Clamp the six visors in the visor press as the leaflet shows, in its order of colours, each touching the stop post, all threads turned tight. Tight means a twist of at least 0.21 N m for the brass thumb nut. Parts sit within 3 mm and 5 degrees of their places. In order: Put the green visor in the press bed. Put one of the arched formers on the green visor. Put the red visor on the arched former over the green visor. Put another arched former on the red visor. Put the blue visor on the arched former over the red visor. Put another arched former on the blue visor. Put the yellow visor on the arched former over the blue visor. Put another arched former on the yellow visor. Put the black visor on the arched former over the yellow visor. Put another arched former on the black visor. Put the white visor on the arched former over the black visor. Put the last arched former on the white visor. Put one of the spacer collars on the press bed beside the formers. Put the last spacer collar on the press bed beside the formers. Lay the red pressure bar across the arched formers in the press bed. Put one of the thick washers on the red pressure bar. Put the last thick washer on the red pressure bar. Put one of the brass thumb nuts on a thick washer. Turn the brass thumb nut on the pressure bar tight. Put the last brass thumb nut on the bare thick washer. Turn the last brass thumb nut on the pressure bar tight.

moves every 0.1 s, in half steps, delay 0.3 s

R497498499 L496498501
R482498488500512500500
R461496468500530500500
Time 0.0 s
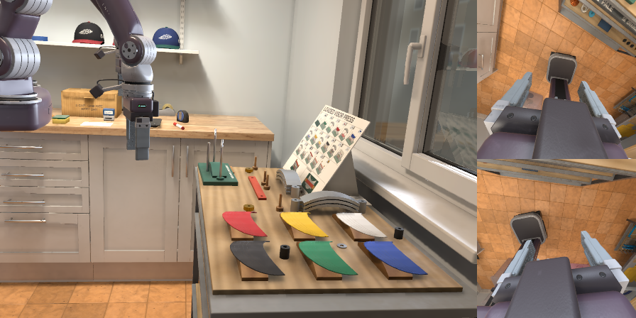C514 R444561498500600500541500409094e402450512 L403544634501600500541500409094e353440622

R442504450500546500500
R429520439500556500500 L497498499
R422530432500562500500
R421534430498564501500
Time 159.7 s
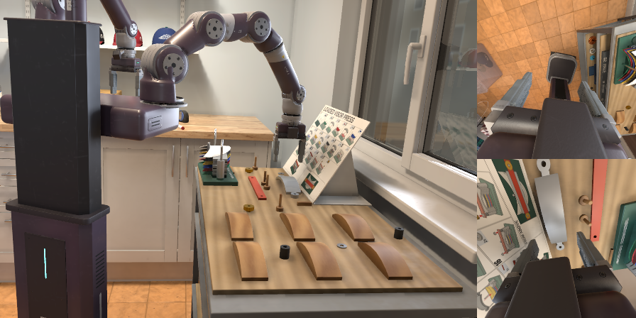C514 R548590618500600500401500488078e508481592 L398544656500600501595500470094e374441610

R499548496
R498538497
R498528497
R496514498
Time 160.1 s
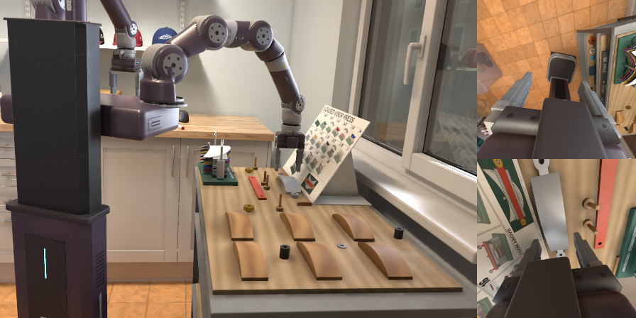C514 R548599617499600500401499488066e510487593 L398544656500600501595500470094e374441610

hold
R497498499
hold
R499498498500500500460
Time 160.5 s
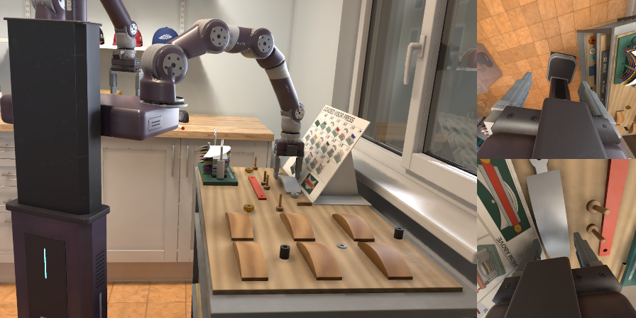C514 R548605617500600500401500488066e511493593 L398544656500600501595500470094e374441610

R499498498500500500460
R497498499502500499460
R497496499502500499490
R497498499500500500490
R497498499500500500490
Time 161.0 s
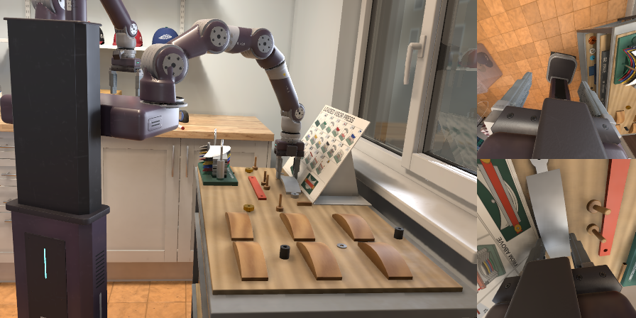C514 R548605617499600500401499488050e511493593 L398544656500600501595500470094e374441610

hold
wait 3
R497474499
R494452499500492500500
R479440502500468500500
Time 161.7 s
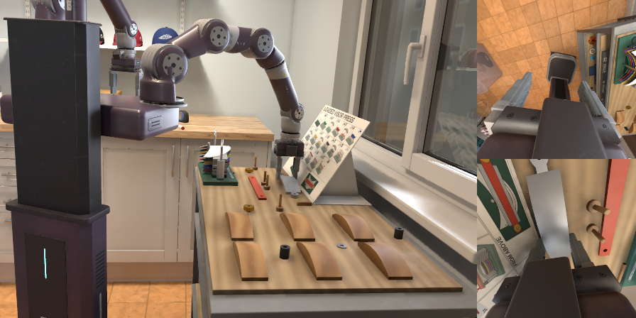C514 R548605617500600500401500488050e511493594 L398544656500600501595500470094e374441610

R463440503500444500500
R455446504500432500500
R453452506498428501500
R453456506498426501500
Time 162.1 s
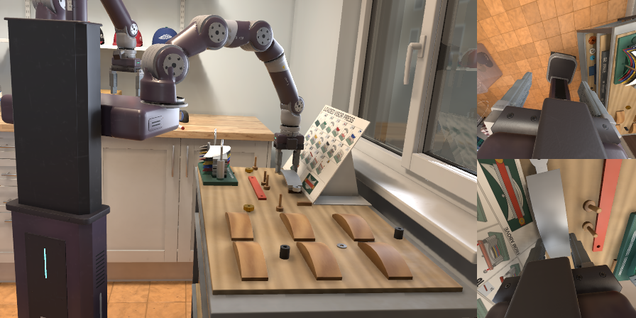C514 R546598618500600500402500478050e509486593 L398544656500600501595500470094e374441610

R454454507498426501500
R453450506498426501500
R452448504500426500500
R452448504500426500500
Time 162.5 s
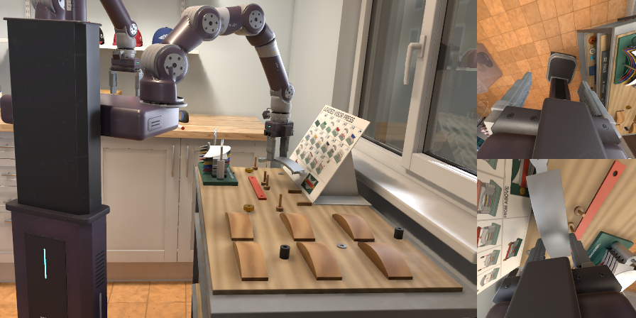C514 R537588619500600500427500432050e502475593 L398544656500600501596500470094e374441610

R453448506498426501500
R454448507498426501500
R454450507498426501500
R453450506498426501500
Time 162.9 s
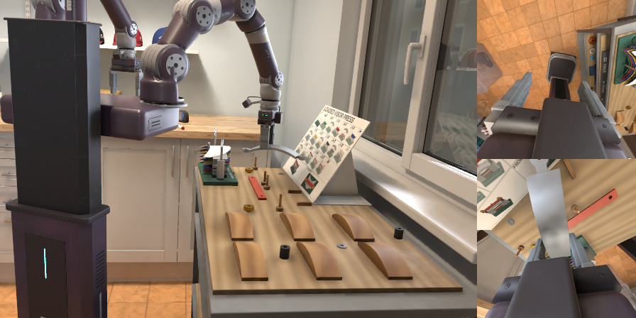C514 R527578621501600500473501404050e494465592 L398544656500600501595500470094e374441610

R453450506500426500500
R454460507500426500500
R455474504500426500500
R456488506500426500500e479482505 Le500502500
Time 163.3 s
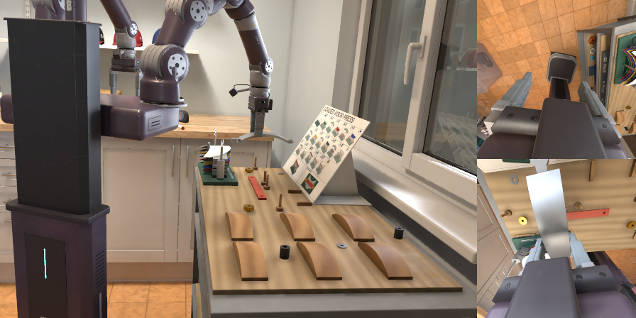C514 R518567622500600500527500404050e486457590 L398544656500600501595500470094e374441610

R454494507500426500500
R454496507500426500500
R455496504500426500500
R455498504500426500500
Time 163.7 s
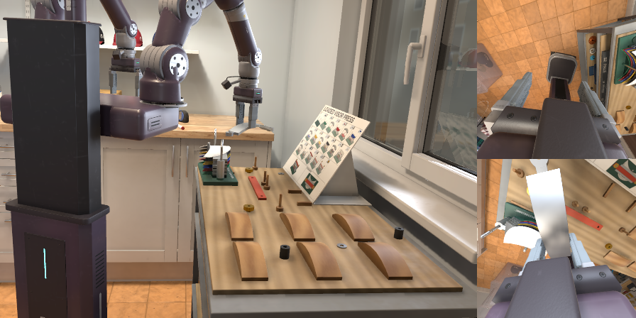C514 R508562624500600500574500433050e479451589 L398544656500600501595500470094e374441610

R455498504500430500500
R462496504500442500500
R472496502500456500500
R486498500500474500500
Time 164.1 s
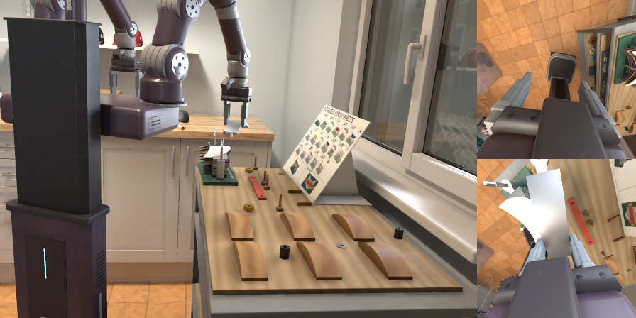C514 R499562626501600500598499482050e474449590 L398544656500600501595500470094e374441610

R494498499
hold
hold
hold
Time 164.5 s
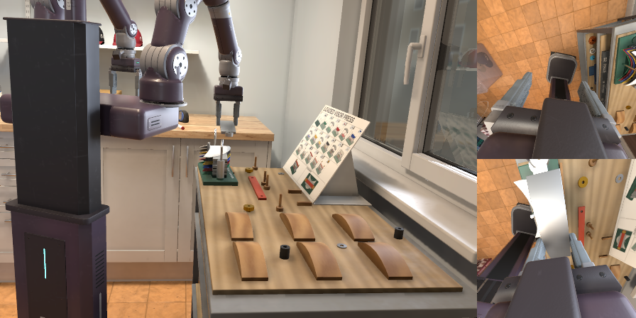C514 R493562626501600499599499516050e471449591 L398544656500600501595500470094e374441610

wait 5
R480502506
R463506513502500499500
R465510512
R477514506
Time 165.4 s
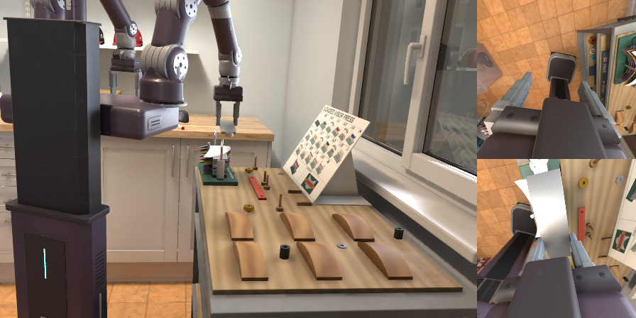C514 R493562626501600499599499516050e471449591 L398544656500600501595500470094e374441610

R491516501
R497514499
R498510497
hold
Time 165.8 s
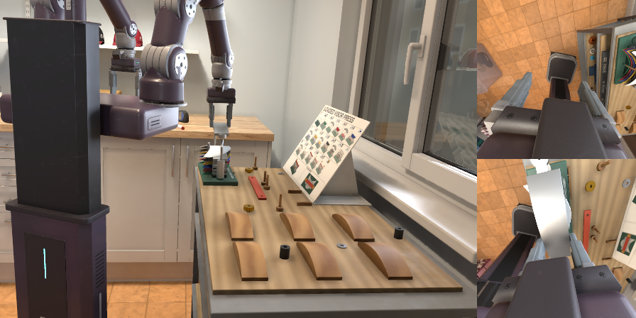C514 R487565629502600500599499516050e468450593 L398544657500600501595500470094e374441610

hold
hold
R497526499
R497556499501500502500
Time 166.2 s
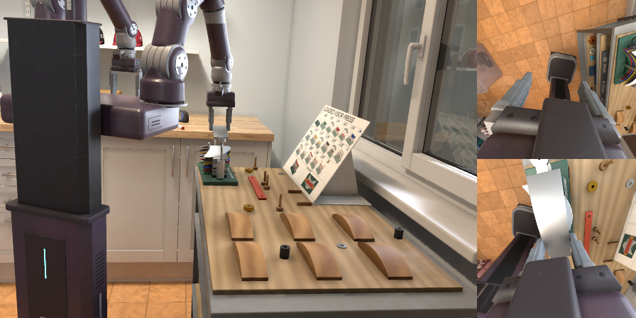C514 R487568629501600500599499516050e469451595 L398544656500600501595500470094e374441610

R497564499
R497552499
R496536498
R496522498
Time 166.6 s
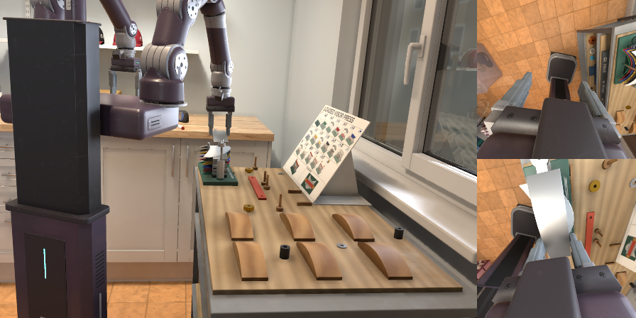C514 R487574629502600500599498516050e471455598 L398544656500600501595500470094e374441610

R496510498
hold
hold
hold
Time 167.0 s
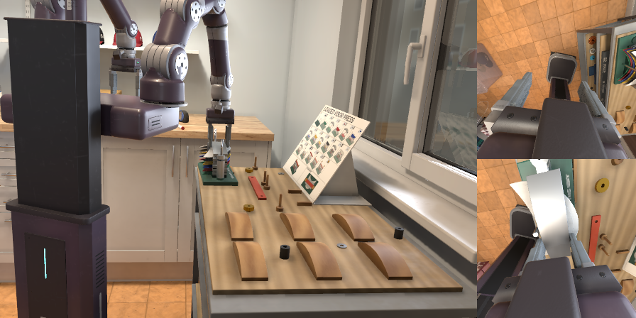C514 R487583629501600500599499516050e473462603 L398544657500600501595500470094e374441610

R497498499500500500510
R497498499500500500508
hold
hold
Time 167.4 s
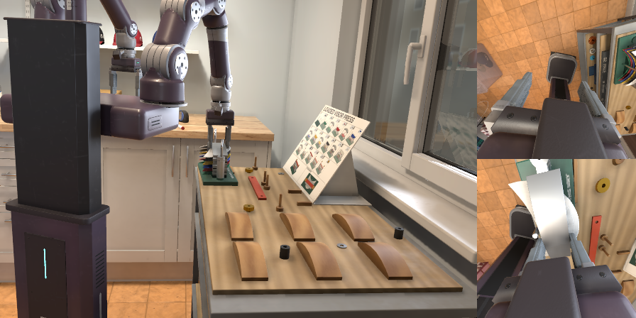C514 R487584629501600500599499516055e473462603 L398544656500600501595500470094e374441610

hold
hold
hold
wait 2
R501498497
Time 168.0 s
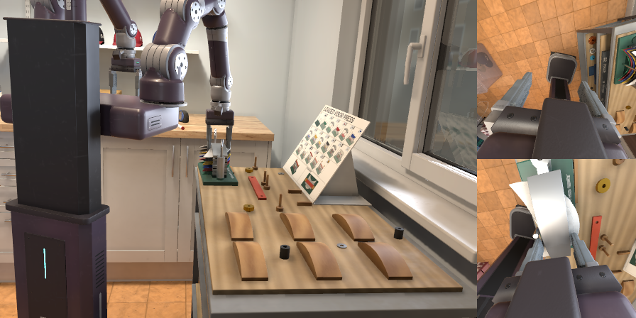C514 R487584629501600500599499516058e473462603 L398544656500600501596500470094e374441610

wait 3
R500464493
R502434482500504500500
R511434449500516500500
R523454417500526500500
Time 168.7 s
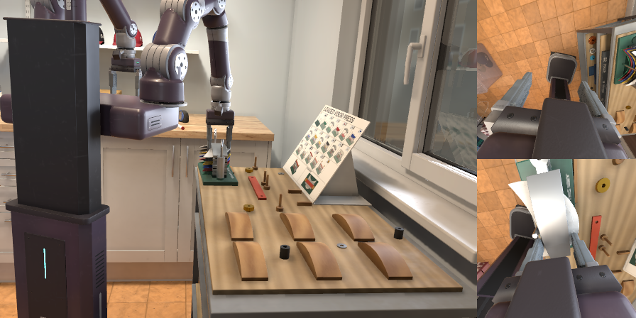C514 R487584629501600500599499516058e474462603 L398544656500600501595500470094e374441610

R530468399500530500500
R531480394498530501500
R530494392498532501500
R529508393497532499500
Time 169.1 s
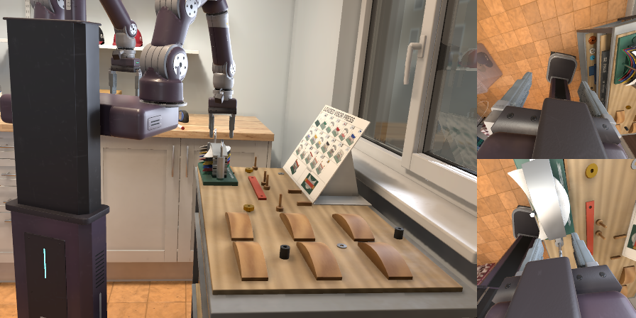C514 R490572619501600501600499506058e473452592 L398544656500600500595500470094e374441610

R529516393497532499500
R529518393497532499500
R528518392497532499500
R529518393497532499500
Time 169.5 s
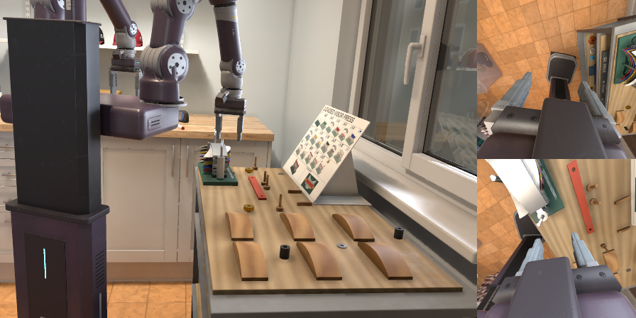C514 R497570597500600501599500483058e477448579 L398544656500600500596500470094e374441610

R529520393497532499500
R530520392499534498500
R531518394499534498500
R530518392497532499500
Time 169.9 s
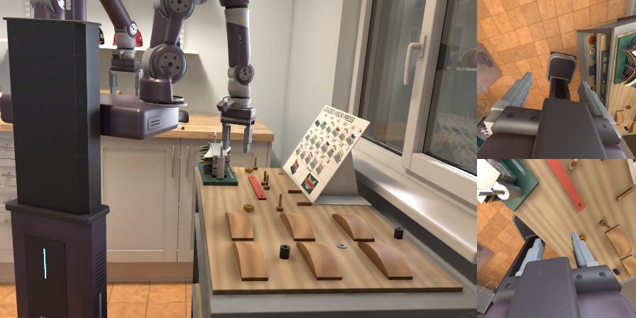C514 R503574575500600501592500461058e486450568 L398544656500600501595500470094e374441610

R529520393497532499500
R529522393497532499500
R530520392497532499500
R530520392497532499500
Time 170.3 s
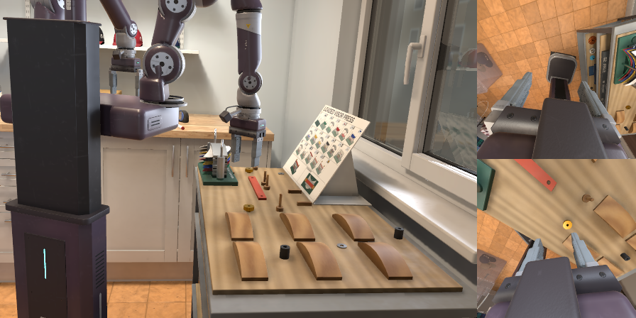C514 R510579553500600501580501440058e493453552 L398544656500600501595500470094e374441610

R530520392497532499500
R529520393497532499500
R529518393497532499500
R530520395497532499500
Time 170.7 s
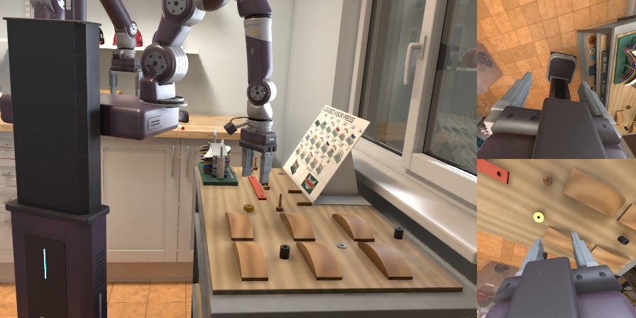C514 R516584531500600501564501423058e498459536 L398544656500600501595500470094e374441610

R530520395497532499500
R530520395497532499500
R531520394497532499500
R529520398497532499500
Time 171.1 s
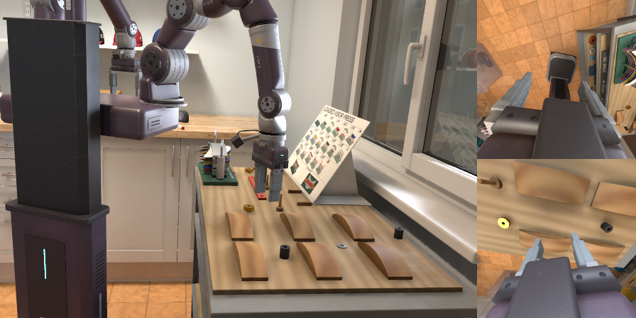C514 R523588508500600501544501410058e500466522 L398544656500600501595500470094e374441610

R523516414497526499500
R518512434499520498500
R510506464499512498500
R501500487
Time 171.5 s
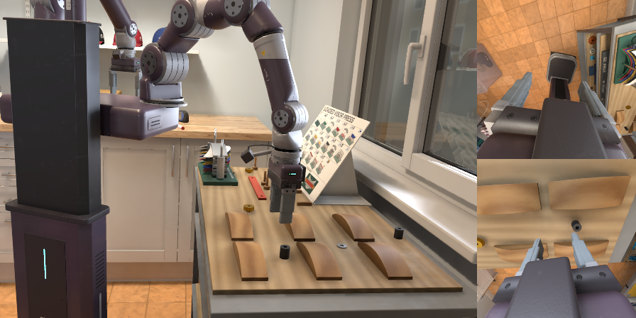C514 R529593486500600501522501402058e501476510 L398544656500600501595500470094e374441610

hold
R498498501
hold
hold
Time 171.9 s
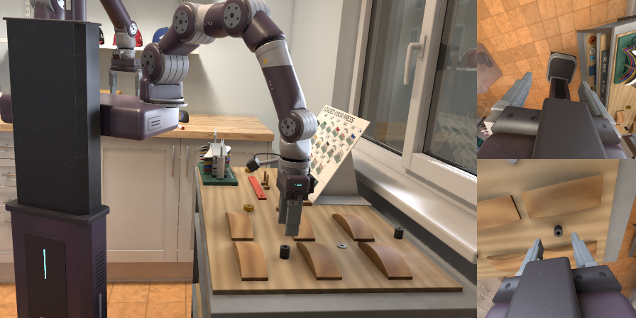C514 R532594477500600501512501401058e501481505 L398544656500600501595500470094e374441610

hold
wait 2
R498498504
hold
hold
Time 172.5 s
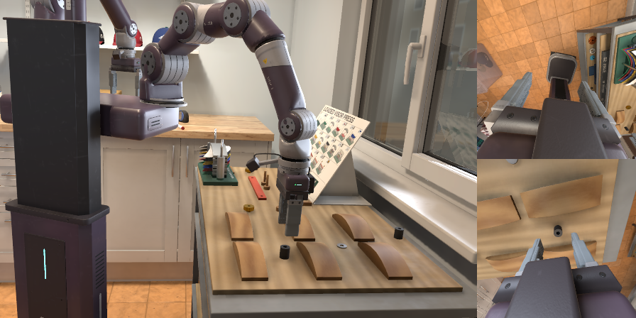C514 R532594477500600501513501401058e501481505 L398544656500600501595500470094e374441610

hold
R494524499500500500480
R492550496
R495554496
R497544499
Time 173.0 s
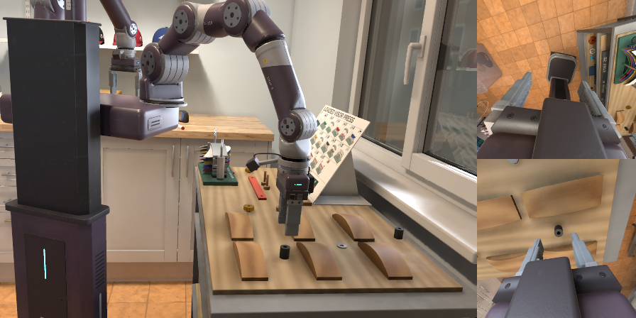C514 R532594477500600501513501401058e501481505 L398544656500600501595500470094e374441610

R498536501497500499500
R497526502
R498512501
R498502501
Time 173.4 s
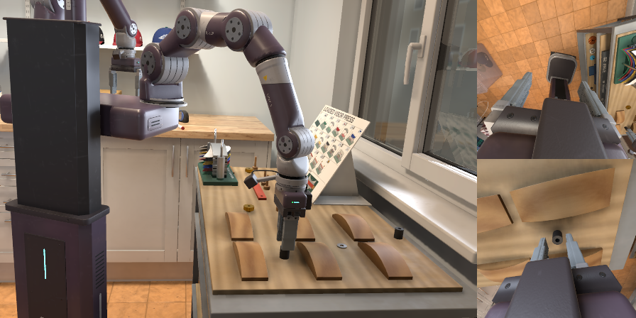C514 R531605476500600501513501401038e503489503 L398544656500600501595500470094e374441610

hold
hold
R498498501500500500462
hold
hold
